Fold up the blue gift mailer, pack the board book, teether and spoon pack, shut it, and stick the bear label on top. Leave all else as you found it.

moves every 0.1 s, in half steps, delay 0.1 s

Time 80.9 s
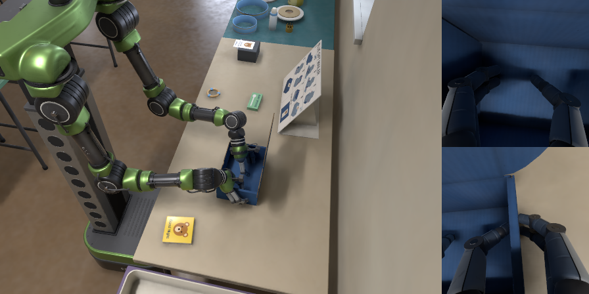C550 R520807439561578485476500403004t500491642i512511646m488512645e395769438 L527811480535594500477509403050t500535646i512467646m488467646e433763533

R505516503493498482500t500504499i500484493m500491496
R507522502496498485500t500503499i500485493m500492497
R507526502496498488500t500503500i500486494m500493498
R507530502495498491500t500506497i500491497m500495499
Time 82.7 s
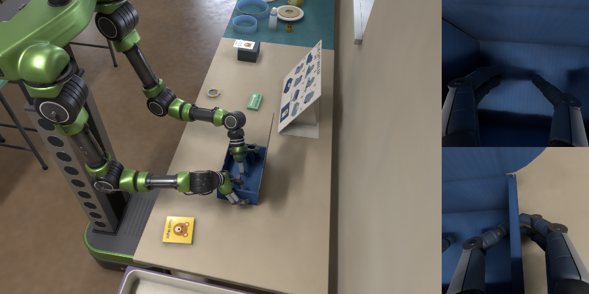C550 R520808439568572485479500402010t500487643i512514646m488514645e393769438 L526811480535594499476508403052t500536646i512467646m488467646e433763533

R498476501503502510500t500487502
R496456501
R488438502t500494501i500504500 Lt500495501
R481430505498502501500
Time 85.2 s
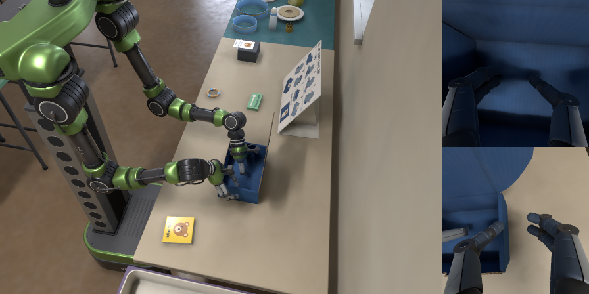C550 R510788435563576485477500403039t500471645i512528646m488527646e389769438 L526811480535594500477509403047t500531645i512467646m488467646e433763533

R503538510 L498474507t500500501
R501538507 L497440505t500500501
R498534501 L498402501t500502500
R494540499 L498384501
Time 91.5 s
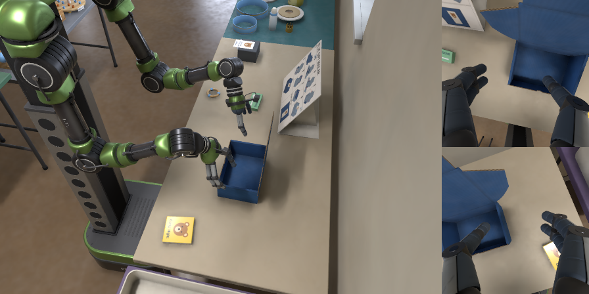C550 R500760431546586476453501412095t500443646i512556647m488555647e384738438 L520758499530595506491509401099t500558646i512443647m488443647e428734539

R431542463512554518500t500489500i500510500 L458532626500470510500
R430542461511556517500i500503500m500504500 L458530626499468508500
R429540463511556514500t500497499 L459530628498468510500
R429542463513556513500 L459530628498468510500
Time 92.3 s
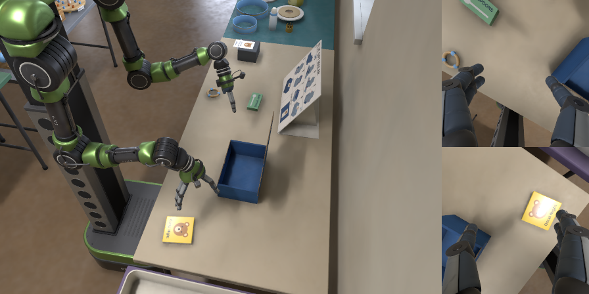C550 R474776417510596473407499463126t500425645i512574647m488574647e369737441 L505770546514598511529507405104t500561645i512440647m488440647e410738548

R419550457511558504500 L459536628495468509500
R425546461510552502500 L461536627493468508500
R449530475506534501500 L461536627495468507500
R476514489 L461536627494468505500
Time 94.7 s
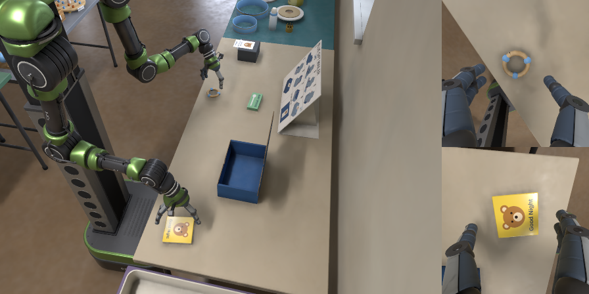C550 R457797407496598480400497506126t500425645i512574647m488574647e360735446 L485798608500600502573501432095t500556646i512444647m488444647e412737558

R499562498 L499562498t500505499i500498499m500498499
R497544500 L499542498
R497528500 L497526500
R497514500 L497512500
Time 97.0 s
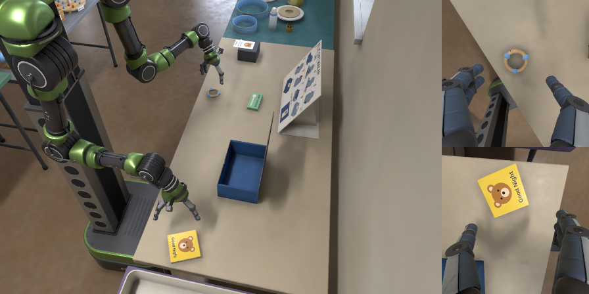C550 R457787407497598480400498506126t500425645i512574647m488574647e360735447 L485788608501600502574501432105t500562645i512440646m488439647e411737557

hold
R499500498 L497496500
hold
hold
R499498498
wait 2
R509500467500486503500
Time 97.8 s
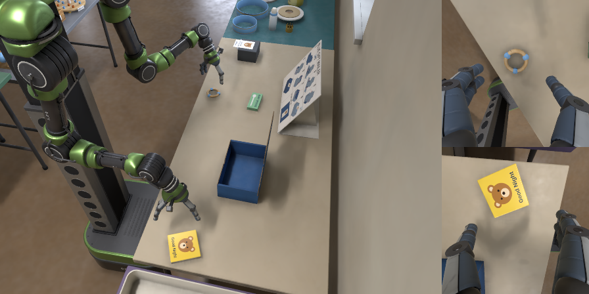C550 R457787406497598480400498506126t500425645i512574647m488574647e360735447 L485787608501600502574501432105t500562645i512440646m488439647e411737557

R521500434501472504500
R531500411501460502500
R529498412500458497500
R519498438499470496500
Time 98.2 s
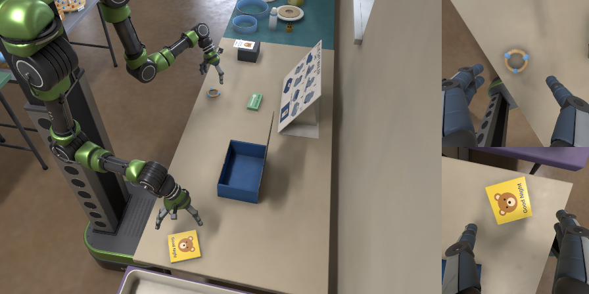C550 R460787397498598480400496492126t500425645i512574647m488574647e368737447 L485787608501600502574501432105t500562645i512440646m488439647e411737557

hold
R499498493499496498500
hold
hold
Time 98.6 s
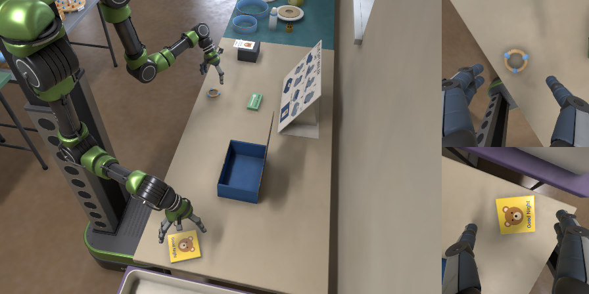C550 R463787390502598480402498479126t500425645i512574647m488574647e373738445 L485787608501600502574501432105t500562645i512440646m488439647e411737557

R500536503 L501538502t500496500i500505500m500504500
R499574506 L501574502500500503500t500495500m500505500
R498598504 L501598502t500495500m500505500
R497596503 L498596501t500496501i500503501
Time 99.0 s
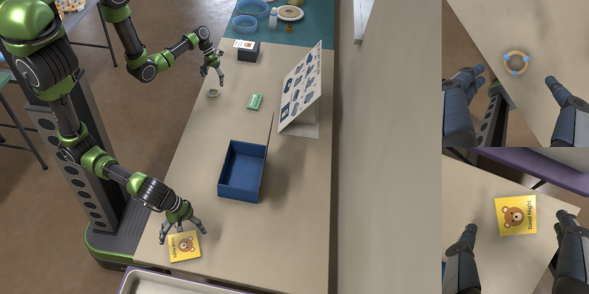C550 R463793390502598479402498479126t500425645i512574647m488574647e373738445 L485793608500600502574501432100t500559645i512443646m488442647e412737558

R498582501 L497582500t500491501i500508501m500507501
R498564501 L496564498t500499500i500501500m500501500
R497544500 L497542500i500499500
R497528500 L497526500
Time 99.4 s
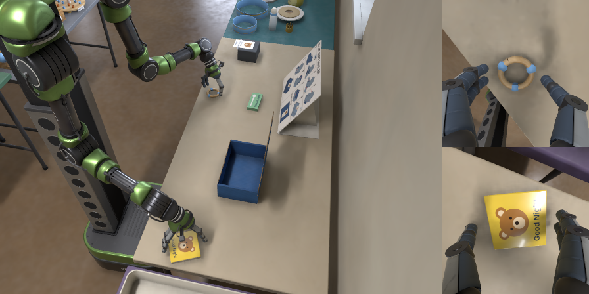C550 R463808390502598479402497479126t500425645i512574647m488574647e374738445 L485809608499600502574502432087t500552646i512449647m488447647e413737559

L499512498
L499504498
Lt500501500
hold
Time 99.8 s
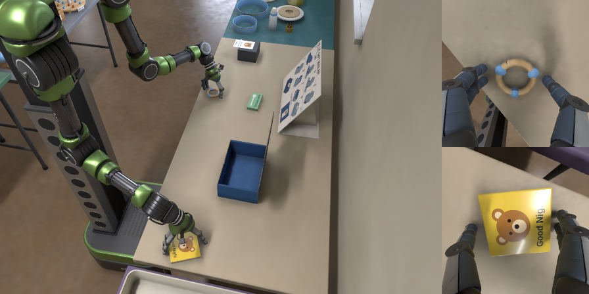C550 R463812390502598479402498479126t500425645i512574647m488574647e374738444 L485812608500600502573501432092t500555646i512446647m488445647e413737560

hold
Rt500509500i500491500m500491500 Lt500492500i500507500m500509500
Rt500512500i500488500m500488500 Lt500488500i500511500m500512500
Rt500512500 Lm500512500
Rt500511499i500490499m500490499 Lt500488500i500511500m500512500
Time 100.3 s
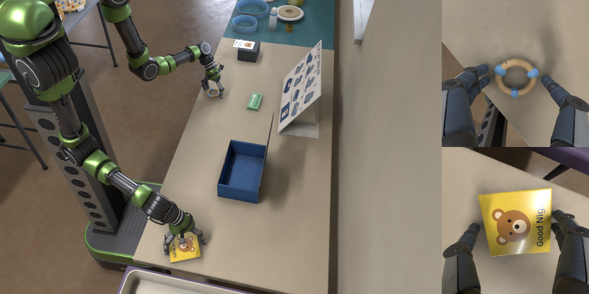C550 R463812390502598479402498479123t500429646i512569647m488569648e374738444 L485812608500600502573501432088t500553645i512448647m488449647e413737560

Rt500505500i500498500m500498500 Lt500488500i500511500m500511500
Rt500503501i500498501m500499501 Lt500489500i500510500m500505500
Rt500507503i500495502m500496502 Lt500499500i500500499m500501500
Rt500511502i500491502m500491502 Lt500495500i500502500m500503500
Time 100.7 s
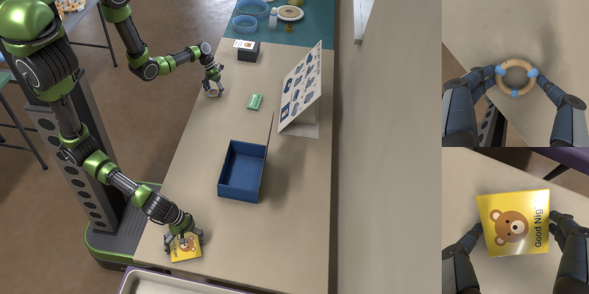C550 R463812390502598479402498479108t500438645i512563647m488563647e374738444 L485812608500600502574501432067t500544645i512460647m488460647e413737560

Rt500510502 Lt500491499i500506499m500507499
Rt500510501i500491501m500491501 Lt500487499i500509499m500510499
R497494500i500490501 L497496500
R497482500m500491501 L497486500t500487499i500509499m500510499
R498458501i500491501 L498460501
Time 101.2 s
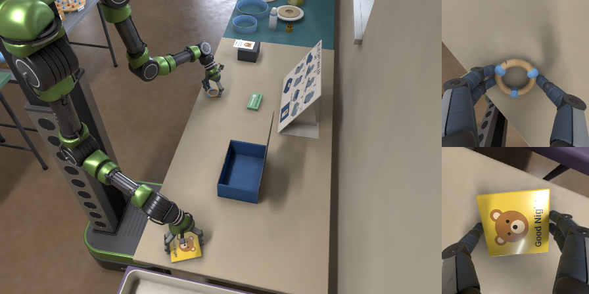C550 R463812390502598479402498479105t500439646i512561647m488561647e374738444 L485812608500600502574501432066t500543645i512460647m488460646e413737560

R498428501 L498428501
R497402500 L497402500
R499386498 L497386500
R499402498 L497402500
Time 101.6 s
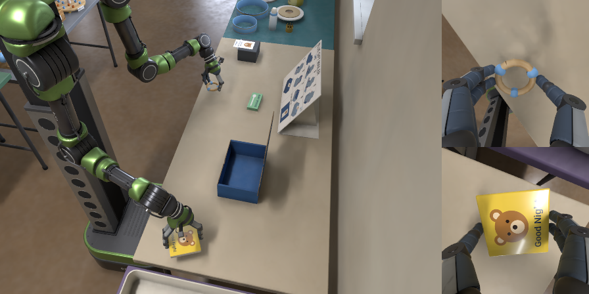C550 R463801391502598479402498479105t500439646i512561647m488561647e373738446 L485802608500600502574502432066t500543645i512460647m488460646e412737558

R499442498 L499440498
R497478500
hold
hold
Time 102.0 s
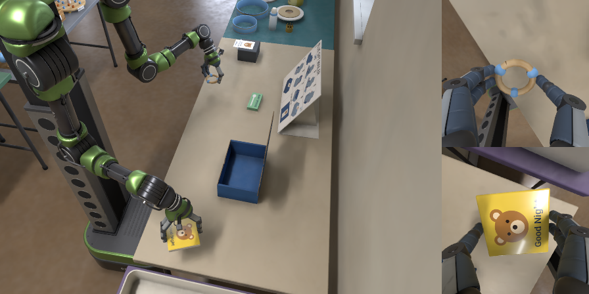C550 R463788390502598479402498479105t500439646i512561647m488561647e373737446 L485789608499600502574502432066t500543645i512460647m488460646e412737558

hold
R526496538504486502500
R554494577507474502500
R575492606508464504500
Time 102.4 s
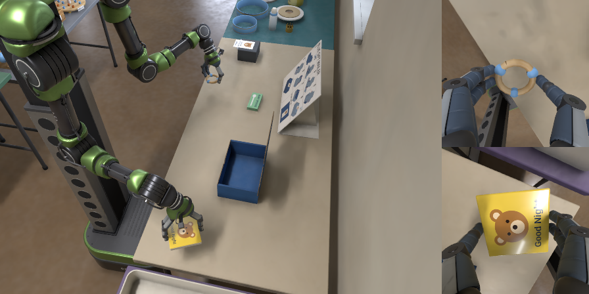C550 R466788394503598480403497474105t500439646i512561647m488561647e373738445 L485789608499600502574502432066t500543645i512460647m488460646e412737558

R578492612510462502500
R579490611508462501500
R579490611508462501500
R581488610506460501500
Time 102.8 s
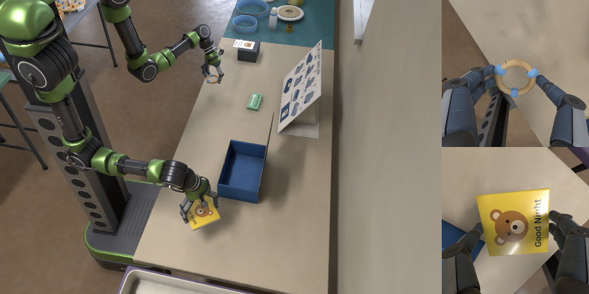C550 R480787414505599486412497453105t500439646i512561647m488561647e379738440 L485789608499600502574502432066t500543645i512460647m488460646e412737558

R581486610506460501500
R581486610504460499500
R581488610504460499500
R579488611502458499500
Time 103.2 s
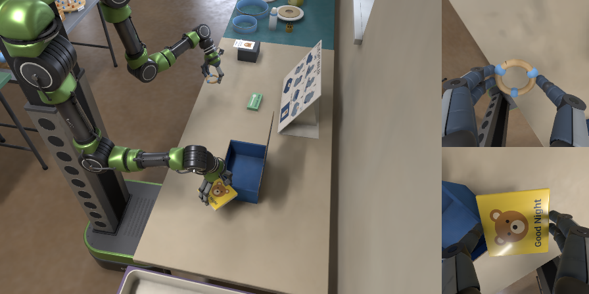C550 R494785431507599489424498435105t500439646i512561647m488561647e391738438 L485789608499600502574502432066t500543645i512460647m488460646e412737558

R579490611500456497500
R578492612499452496500
R575496612498448494500 L497498500
R574502610497444490500
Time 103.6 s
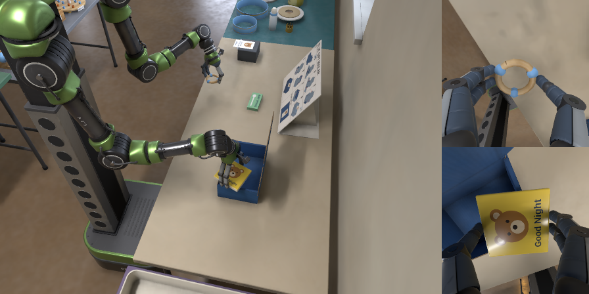C550 R510784454511599491448498414105t500439646i512561647m488561647e407735439 L485789608499600502574502432066t500543645i512460647m488460646e412737558

R567508605496442488500
R545506572497460490500
R520502535498480494500
hold
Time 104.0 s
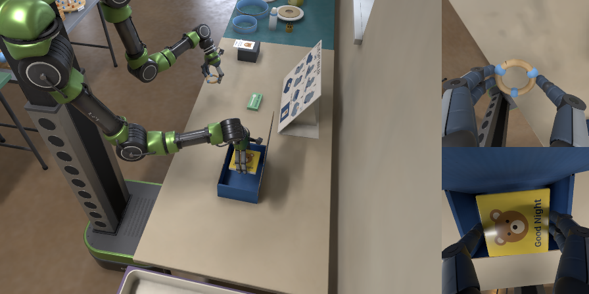C550 R521785470518598492475497403105t500439646i512561647m488561647e421730444 L485789608499600502574502432066t500543645i512460647m488460646e412737558

hold
R496498495502500499500
R497498497
R499504498
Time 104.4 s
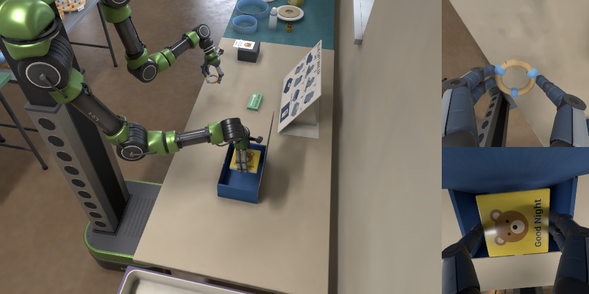C550 R522785471520598493477497403105t500439646i512561647m488561647e421730445 L485789608499600502574502432066t500543645i512460647m488460646e412737558

R497532500
R497562500503500500500
R496580501
R497582500
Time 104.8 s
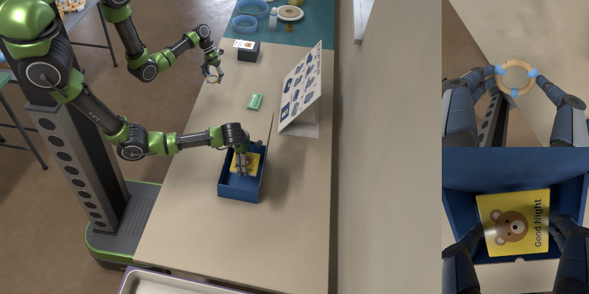C550 R522792472519598494477498403105t500439646i512561647m488561647e421730445 L485789609499600502574502432066t500543645i512460647m488460646e412737558

R497574500
R497566500
R497552500
R496540498
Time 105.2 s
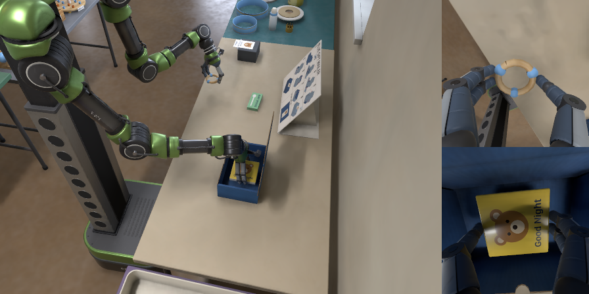C550 R522806472519598494477499403105t500439646i512561647m488561647e424729445 L485789608499600502574502432066t500543645i512460647m488460646e412737558

R499524498
R499512498
R499504498
hold
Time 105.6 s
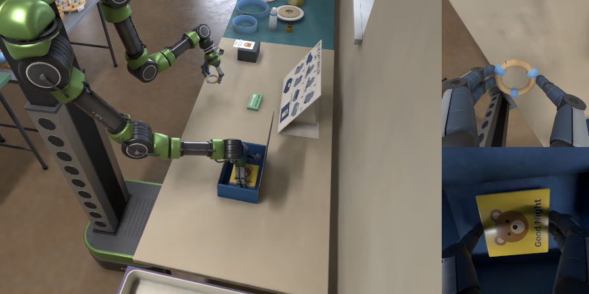C550 R522811472520598494477499403105t500439646i512561647m488561647e426728445 L485789608499600502574502432066t500543645i512460647m488460646e412737558

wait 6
Rt500505501i500496501m500496501
Rt500499500i500500501m500500501
Rt500498500i500502500m500502500
Rt500497500i500502500m500502500
Rt500497500i500503500m500503500
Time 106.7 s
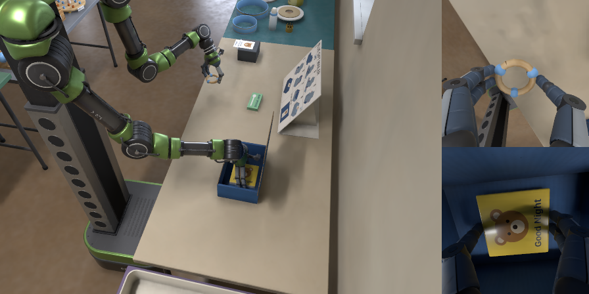C550 R522811472520598494477499403109t500437646i512563647m488563647e426728445 L485789608499600502574502432066t500543645i512460647m488460646e412737558

Rt500495500i500504500m500505500
Rm500503500
Rt500497500i500502500
R497488497
R497470497m500500499
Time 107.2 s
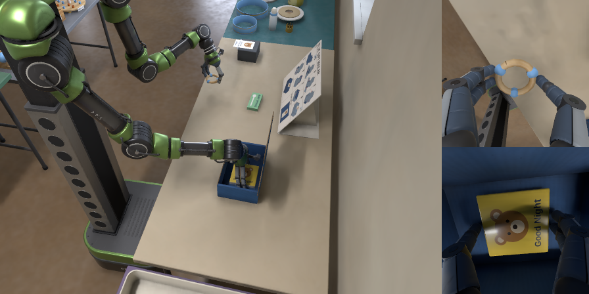C550 R522811472520598494477499403119t500431646i512567647m488567647e426728445 L485789608499600502574502432066t500543645i512460647m488460646e412737558

R497444497
R499416498
R499398498m500501500
R497390500
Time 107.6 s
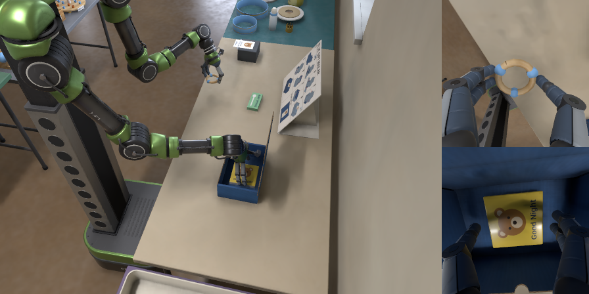C550 R522802472520598494477499403119t500431646i512568647m488567647e423729445 L485789608499600502574502432066t500543645i512460647m488460646e412737558

R497410500
R496448498498500501500
hold
R499496498
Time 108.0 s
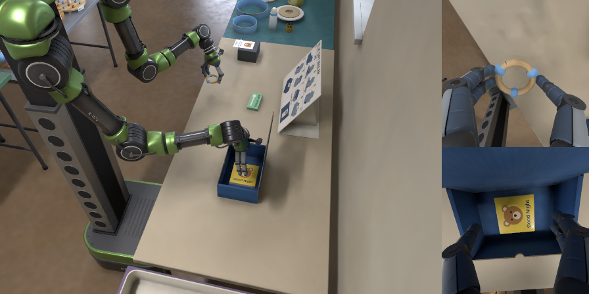C550 R521786472520598494477499403120t500431646i512568647m488568647e421730444 L485789608499600502574502432066t500543645i512460647m488460646e412737558

hold
hold
R492488468 L514496453499512498500
R488480438 L530496404496522498500
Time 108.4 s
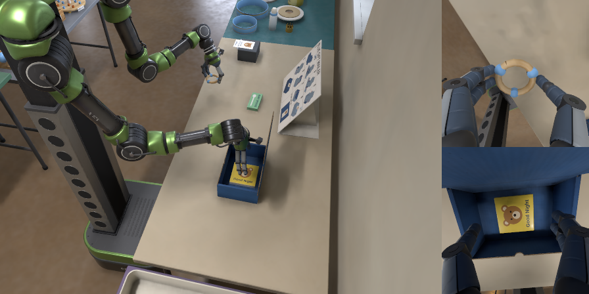C550 R521786472519598494477498403120t500431646i512568647m488568647e421730445 L485789608499600502574502432066t500543645i512460647m488460646e412737558

R484474413 L540494368494532499500
R484472410 L539492360494534499500
R484472410 L537492362493534501500
R484472413 L536492363493534501500
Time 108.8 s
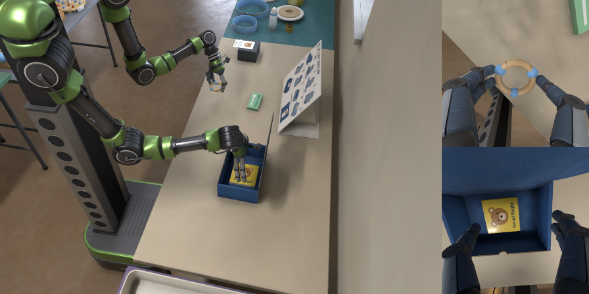C550 R519782459520598494477498403120t500431646i512568647m488568647e418732440 L492788589500600500561500421065t500543645i512460647m488460646e410738554

R484472413 L536490363493534501500
R484470413 L535488361494536499500
R484472413 L536488360496536501500
R485474417 L537488362496536501500
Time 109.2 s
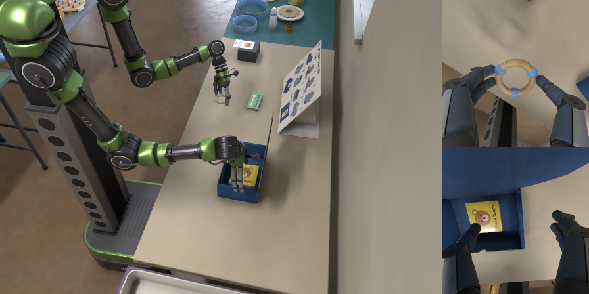C550 R517778445520598494478498403120t500431646i512568647m488568647e416732436 L498787567499600497545498411065t500543645i512460647m488460646e411738551

R488482443 L537488362496536501500
L537488362497536500500
L537490362498536501500
L537492362500536500500
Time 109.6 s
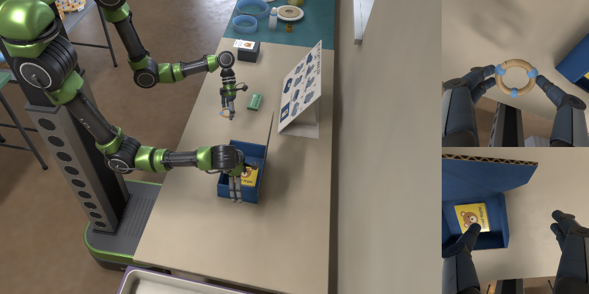C550 R515774432520598494477499403120t500431646i512568647m488568647e416732433 L505785542497600496524497403065t500543645i512460647m488460646e418737549

L537492362500536497500
L535494361500538497500
L533496360501540494500
L532500361502542493500
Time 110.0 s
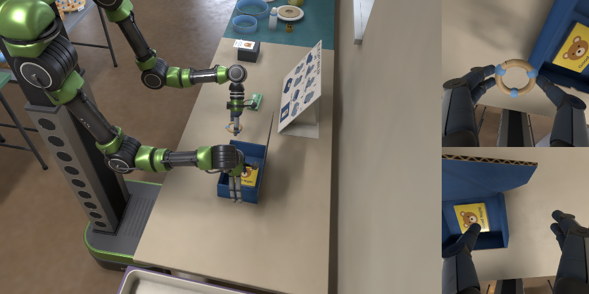C550 R515774432519598494477498403120t500431646i512568647m488568647e416732433 L512784514496600498498498400065t500543645i512460647m488460646e429734544

L529504361504544492500
L525508369504546492500
L515506411502532493500
L504502458
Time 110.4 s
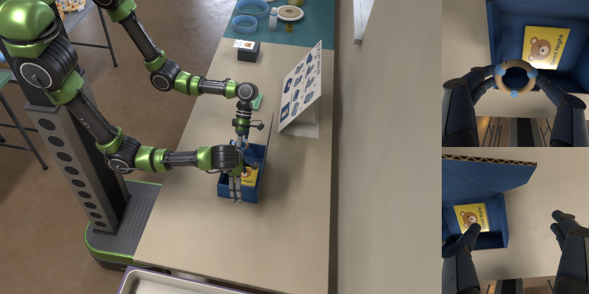C550 R515774432519598494477498403120t500431646i512568647m488568647e416732433 L518785488500600501471501404065t500543645i512460647m488460646e441728533

L499500493
hold
hold
hold
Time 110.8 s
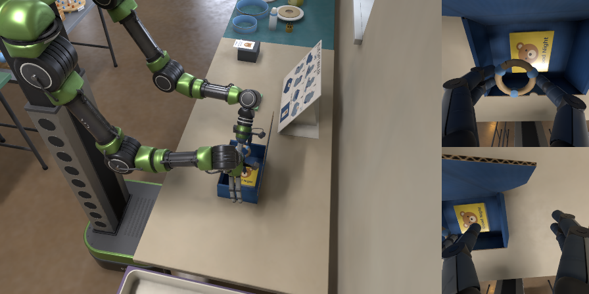C550 R515774432519598494477498403120t500431646i512568647m488568647e416732433 L519786483502600501465502406065t500543645i512460647m488460646e444727531

hold
hold
L501498502
R500498503 L500498503
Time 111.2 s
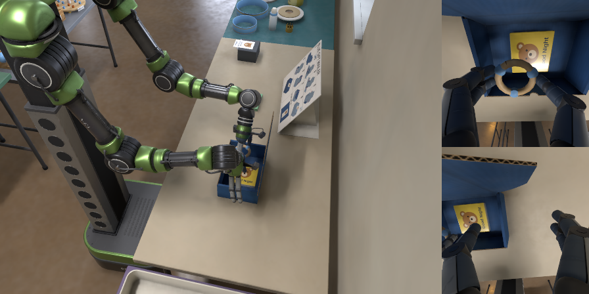C550 R515774432519598494477498403120t500431646i512568647m488568647e416732433 L519786483502600501465502406065t500543645i512460647m488460646e444727531

hold
hold
hold
L496516498500502500500
